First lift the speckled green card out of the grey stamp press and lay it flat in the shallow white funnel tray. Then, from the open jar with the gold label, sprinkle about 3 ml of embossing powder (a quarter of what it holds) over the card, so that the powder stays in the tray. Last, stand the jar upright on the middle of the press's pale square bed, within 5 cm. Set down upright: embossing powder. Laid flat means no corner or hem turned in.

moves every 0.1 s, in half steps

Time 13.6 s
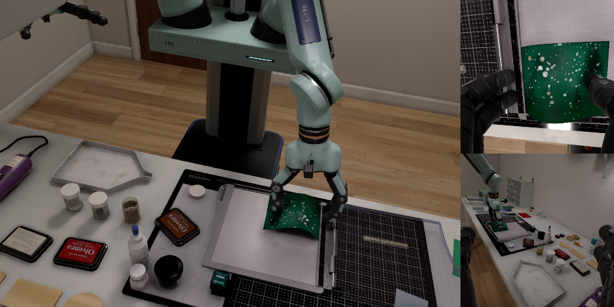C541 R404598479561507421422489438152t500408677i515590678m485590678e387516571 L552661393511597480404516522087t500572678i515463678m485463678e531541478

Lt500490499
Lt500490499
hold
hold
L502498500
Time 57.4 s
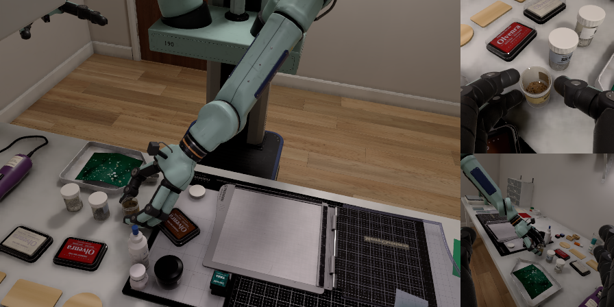C541 R404598479561507421422489438152t500408677i515590678m485590678e387516571 L454665393432564465455500589040t500532677i515469678m485470678e548562465

Lt500495500i500505500m500506500
Lt500495500i500505500m500506500
Lt500495500i500505500m500506500
Lt500500499i500505500m500501499
Lt500501500i500505500
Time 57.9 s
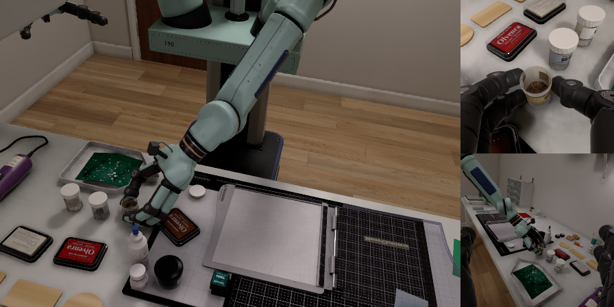C541 R404598479561507421422489438152t500408677i515590678m485590678e387516571 L454665393432564465455500589030t500528677i515476678m485474679e548562465

Li500505500
Li500505500
Lt500496499i500501500m500502500
Lt500492498i500503499m500505499
Lt500489496i500506497m500508498
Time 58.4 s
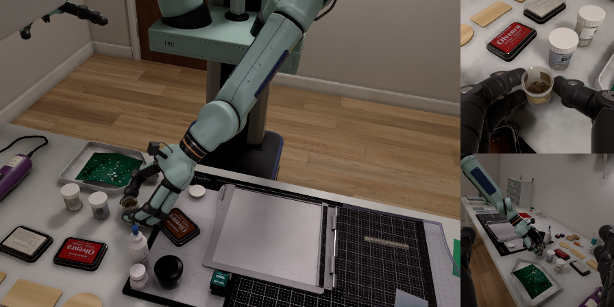C541 R404598479561507421422489438152t500408677i515590678m485590678e387516571 L454665393432564465455500589029t500528677i515479679m485475678e548562465

hold
Lt500490497i500508497m500509498
hold
hold
hold
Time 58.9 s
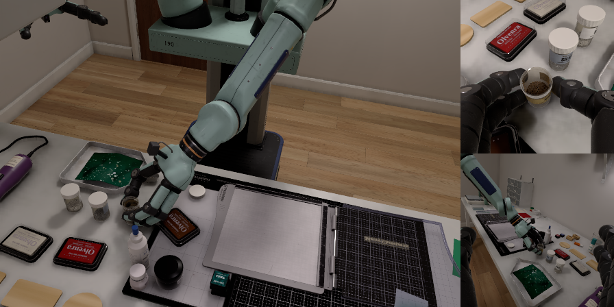C541 R404598479561507421422489438152t500408677i515590678m485590678e387516571 L454665393432564465455500589027t500527676i515479678m485475678e548562465

L500490500
L500480500
L500462500
L500452502
L500446500
